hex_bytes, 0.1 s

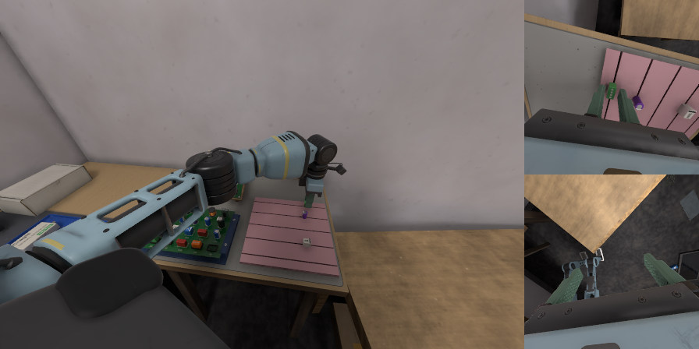R 424 254 -94, 0 100 0, 85 0 -53, 110. L 165 446 449, 0 100 0, -15 0 -99, 24. Base. Head 32 36. Camera 472, 0 59 81, 100 0 0

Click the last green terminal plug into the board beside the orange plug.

800800800800800800000806807812800800800C88800800800800800
